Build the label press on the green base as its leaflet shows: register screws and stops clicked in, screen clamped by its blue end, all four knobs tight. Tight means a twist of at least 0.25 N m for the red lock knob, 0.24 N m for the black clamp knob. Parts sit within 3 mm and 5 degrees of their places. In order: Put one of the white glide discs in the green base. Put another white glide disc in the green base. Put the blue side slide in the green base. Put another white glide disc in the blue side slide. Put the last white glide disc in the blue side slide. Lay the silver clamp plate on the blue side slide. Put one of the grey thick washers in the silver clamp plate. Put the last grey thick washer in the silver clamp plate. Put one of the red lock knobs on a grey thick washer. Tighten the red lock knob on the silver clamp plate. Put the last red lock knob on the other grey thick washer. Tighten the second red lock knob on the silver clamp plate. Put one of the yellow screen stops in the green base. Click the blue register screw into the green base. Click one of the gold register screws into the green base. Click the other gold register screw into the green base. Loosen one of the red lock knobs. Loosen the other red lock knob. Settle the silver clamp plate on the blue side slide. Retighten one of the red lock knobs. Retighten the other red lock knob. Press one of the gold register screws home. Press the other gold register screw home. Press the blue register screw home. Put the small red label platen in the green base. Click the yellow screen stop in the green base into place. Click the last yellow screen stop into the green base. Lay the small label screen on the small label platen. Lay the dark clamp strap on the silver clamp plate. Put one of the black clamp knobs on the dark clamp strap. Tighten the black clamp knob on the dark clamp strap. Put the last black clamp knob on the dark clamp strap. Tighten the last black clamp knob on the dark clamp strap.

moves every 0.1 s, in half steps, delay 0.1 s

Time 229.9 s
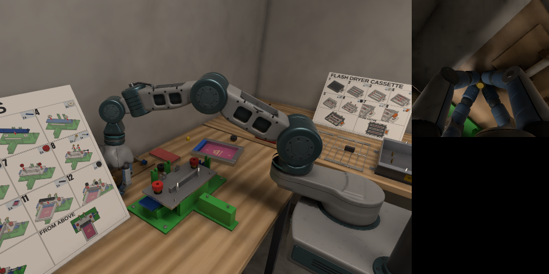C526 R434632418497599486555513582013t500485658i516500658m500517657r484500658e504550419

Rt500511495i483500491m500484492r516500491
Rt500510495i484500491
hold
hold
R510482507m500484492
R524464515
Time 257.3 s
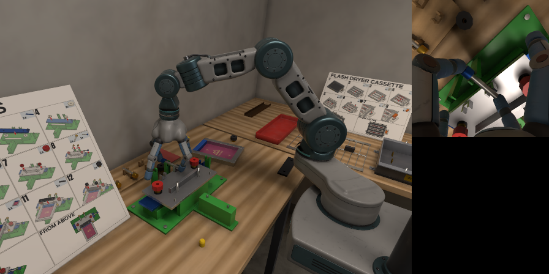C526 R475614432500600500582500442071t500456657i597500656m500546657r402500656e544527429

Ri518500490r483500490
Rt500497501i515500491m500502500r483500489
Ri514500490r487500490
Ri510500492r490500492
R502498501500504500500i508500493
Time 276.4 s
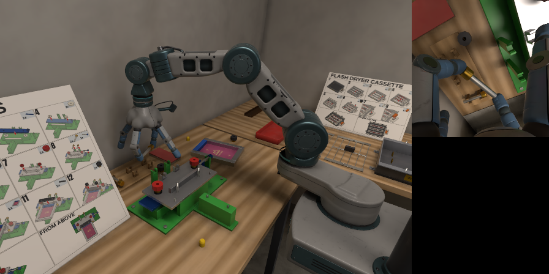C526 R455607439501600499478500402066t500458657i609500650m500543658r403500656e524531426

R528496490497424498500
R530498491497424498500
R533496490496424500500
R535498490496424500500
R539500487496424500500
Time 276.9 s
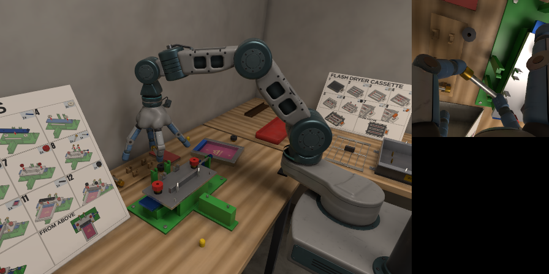C526 R464606436503600498548497412066t500458657i609500650m500543658r403500656e531528428

R543500485496428500500
R546500484497452501500
R543500485500478500500
R527500491498492499500
R509500497
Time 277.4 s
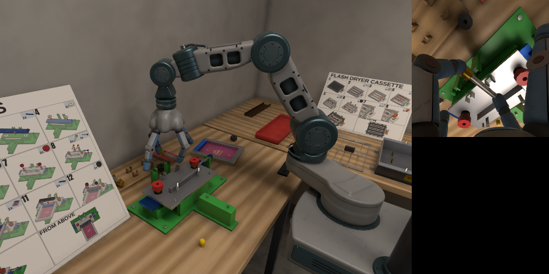C526 R475606432504600498581496442066t500458657i609500650m500543658r403500656e541523428

hold
hold
R498510499
R498520499
R500524500
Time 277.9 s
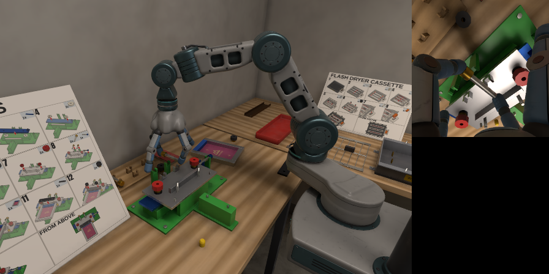C526 R475608432504600497581495442066t500458657i609500650m500543658r403500656e542523428

R500520500
R500514500500498500500
R500508500
R500504500
hold
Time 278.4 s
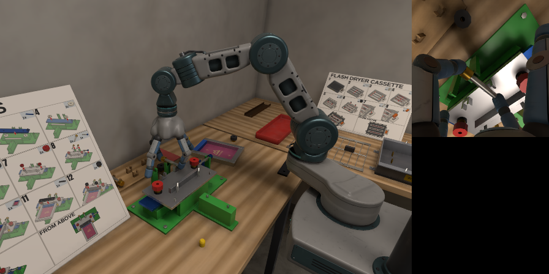C526 R475612432505600497582494443066t500458657i609500650m500543658r403500656e540524428

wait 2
R500502500
R500506500
R500508500
R502508501
R502510501
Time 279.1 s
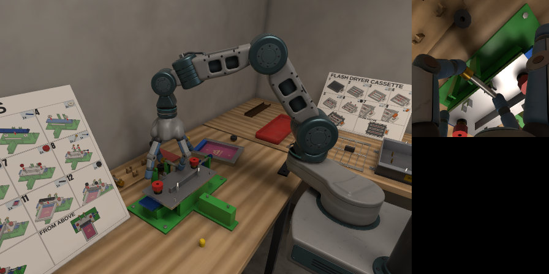C526 R475613432504600497582495443066t500458657i609500650m500543658r403500656e540524428

R500510500
R500510500
R500510500
R500512500
R500516500
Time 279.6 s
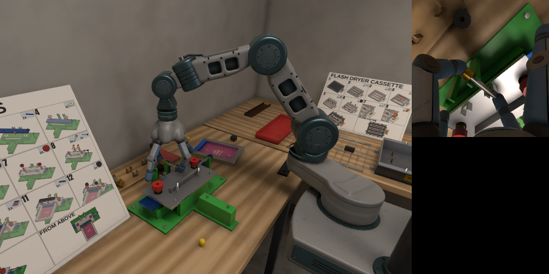C526 R475615432504600497582495443066t500458656i609500650m500543658r403500656e540525428

R500520500
R502524501
R500500500500500500500
hold
hold
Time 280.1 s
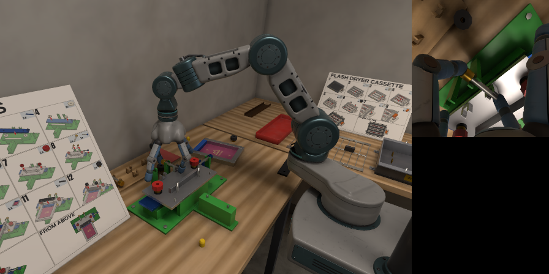C526 R475615432503600497582496443066t500459656i609500650m500544658r403500656e540525428

hold
hold
hold
R501502498499500497500t500517495m500470490
R503502499t500505499m500491498
Rt500499500m500501500
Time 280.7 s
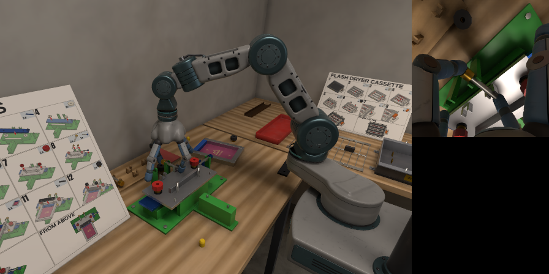C526 R475615432504600497582495443067t500459656i609500650m500545658r403500656e540525428

Rt500497500m500503500
Rt500495500i501500499m500505500r498500499
Rt500492501i508500494m500507500r487500493
Rt500493501i507500495m500504500r485500492
Rt500496501i506500495r482500488
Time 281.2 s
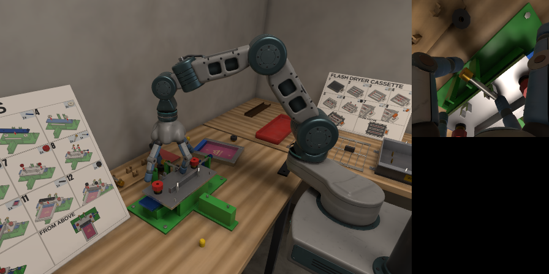C526 R475616432504600497582495443081t500451657i613500648m500551658r396500652e540525428

Ri506500495r485500489
Ri506500495
R500494500i506500495
R497474501i505500495r496500497
R489458502
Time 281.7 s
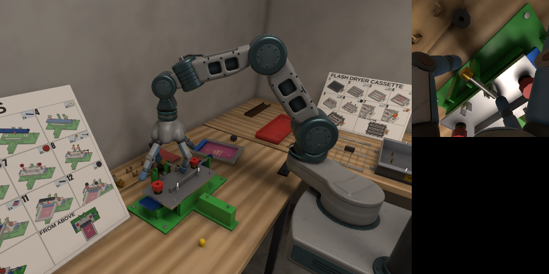C526 R475615432504600497582495443084t500448657i621500641m500551658r379500640e540525428

R459454509
R424464515502500501500
R396488514504502505500
R381506507506502509500
R376512493508502510500
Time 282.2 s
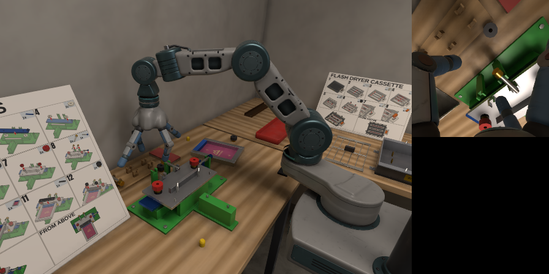C526 R458606435502600498581498442084t500448657i624500638m500551658r376500638e530529427

R377518480508502510500t500498500m500502500
R393534474506502509500
R414550478
R450556489
R480552494
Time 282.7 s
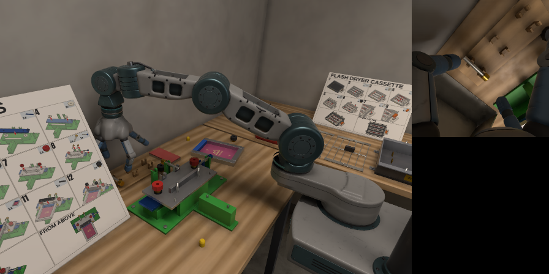C526 R431615430497600502581504441087t500447657i624500638m500553658r376500638e505549417

R496528500
hold
R498502499502500501500
hold
hold
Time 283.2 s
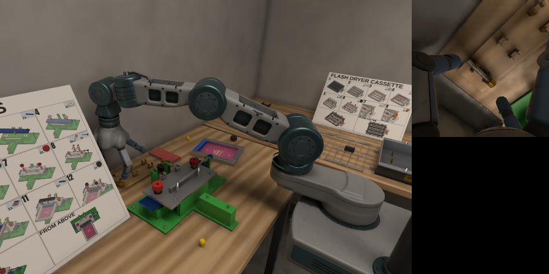C526 R429620429496600503581505441087t500447657i624500638m500553658r376500638e503553416

R500516500
R500532500
R501536503
R501530503
R501524503
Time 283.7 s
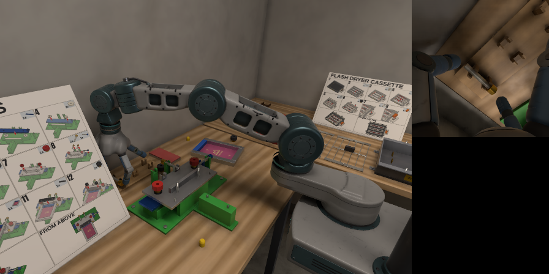C526 R430626430496600503581505441088t500447657i624500638m500553658r376500638e503554416

R500518500
R500512500
R501506498
R500502500
hold
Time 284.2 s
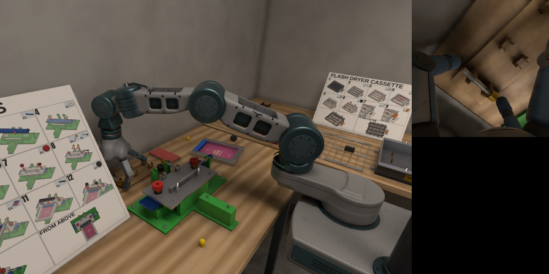C526 R430630430496600503581505441088t500447657i624500638m500553658r376500638e503556417

R500500500
hold
Rt500505500m500495500
R500500500
Rt500505500m500495500
Rt500505500m500495500
Rt500505500m500495500
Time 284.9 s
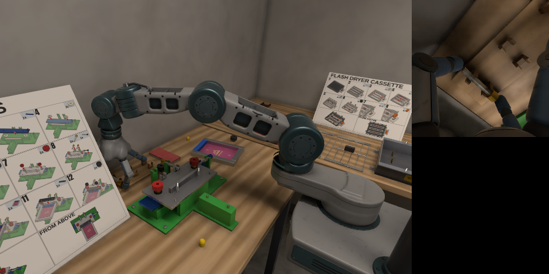C526 R430630430496600503581505441077t500452657i624500638m500548658r376500638e503556417

Rt500505500m500494500
Rt500505500m500494500
Rt500504499m500492498
Rt500514496i497500503m500477493r503500503
Rt500523491i494500505m500464485r506500505
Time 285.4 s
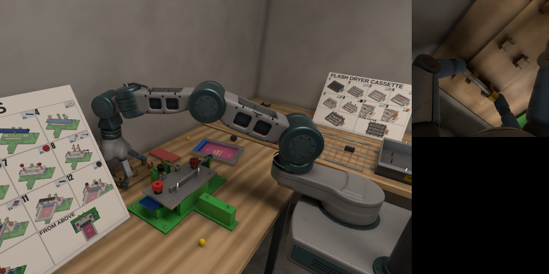C526 R430630430496600503581505441069t500456658i624500638m500544658r376500638e503556417

Rt500525491i493500506m500461483r507500506
Rt500525491i493500505m500460482r507500505
Ri493500505r507500505
Ri493500505r507500505
Ri493500505r507500505
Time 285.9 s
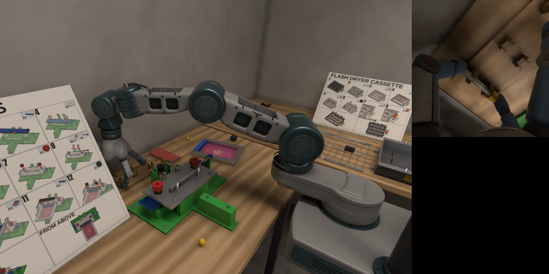C526 R430630430496600503581505441066t500458656i614500646m500544658r386500646e503556417

R500488500i493500505r507500505
R500468500i493500504r507500504
R503446499500506500500i493500504r507500504e507486497
R508428498500514500500e509476494
R517428496497532501500i495500503r505500503e514470500
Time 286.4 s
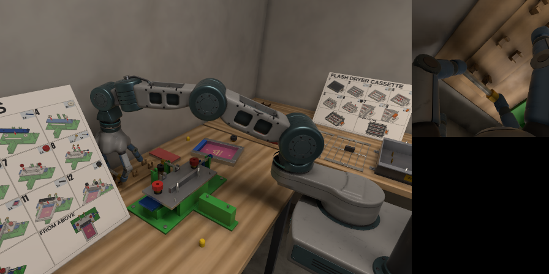C526 R430622430496600504579506438066t500458656i603500653m500544658r397500653e503554417

R523446494496556500500e520472506
R528464494497572498500e521478504
R527472491497576498500
R527478491496576500500
R529482492496576500500
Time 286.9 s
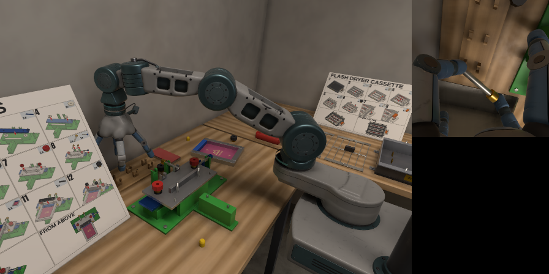C526 R436610428497600502533503406066t500458656i599500655m500544658r401500655e509547417

R528484494497576498500e521504511
R524486492497576498500e515518510
R524488492497576498500
R527488496497578498500
R526488493498578496500
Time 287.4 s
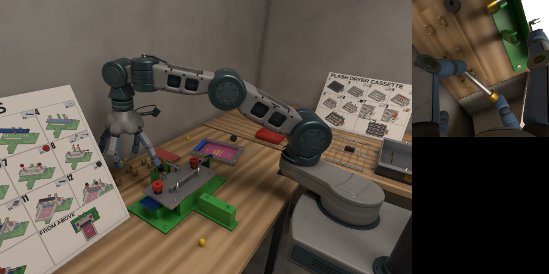C526 R443606426499600501463500407066t500458656i599500655m500544658r401500656e515547420

R524488492498576496500
R524488492499576497500
R525488495499576497500
R526488493499576497500
R527488491500576496500
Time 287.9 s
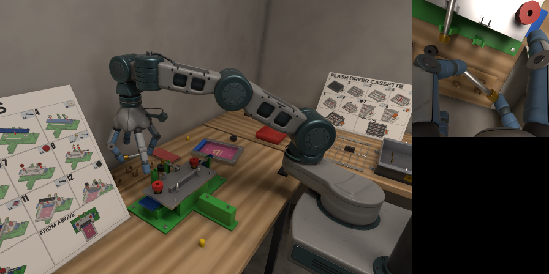C526 R450603424501600499411500455066t500458656i599500655m500544658r401500656e518547419

R529486492500576496500
R530486491500576496500
R533486490500574496500
R535486490500574496500e505478484
R540494490502568494500
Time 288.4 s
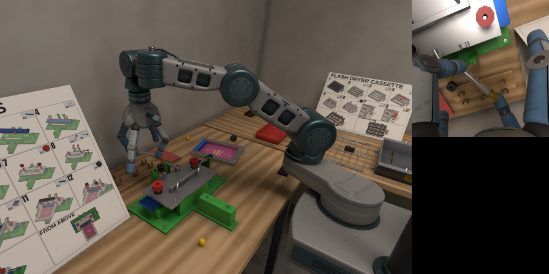C526 R458599422503600497403503525066t500458656i599500655m500544658r401500656e521543416

R545512486502556494500
R541530488500536496500e527526503
R525542495501514498500e524540506
R508538498e509538504
R500520500e505518503
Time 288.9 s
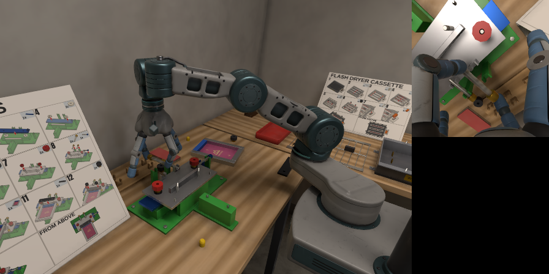C526 R467605420504600497418505558066t500458656i599500655m500544658r401500656e526546415

Re499506502
R502500501
hold
hold
hold
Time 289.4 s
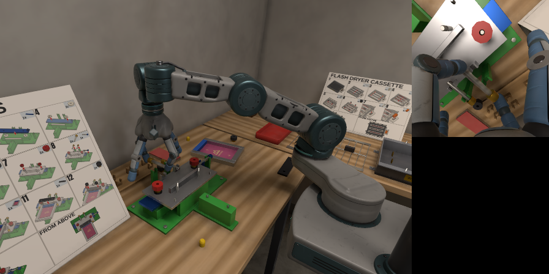C526 R467606419504600497418505557066t500458656i599500655m500544658r401500656e526549415

R498510499500502500500
R497520498
R498524499500502500500
R500520500e508524503
R500514500
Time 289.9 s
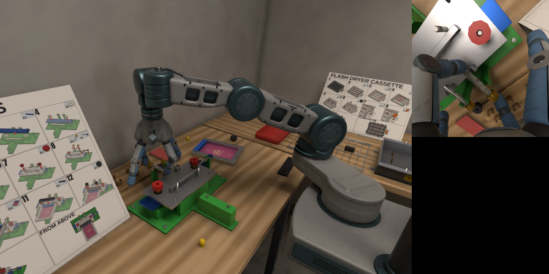C526 R466610419504600497419505558066t500458656i599500655m500544658r401500656e525552415

R500508500
R500502500
hold
hold
Rt500524492m500459481r499500499
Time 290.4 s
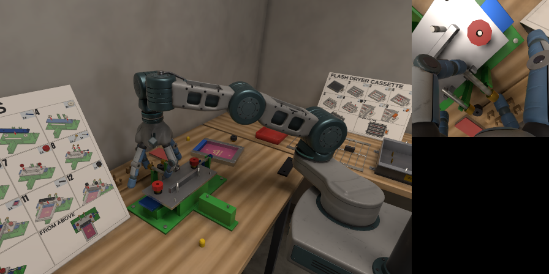C526 R466612419504600497419505558066t500458656i599500655m500544658r401500655e526555415

R500500500
R500504500
R500508500r502500501
R500510500
R500510500
R500510500
R501512498
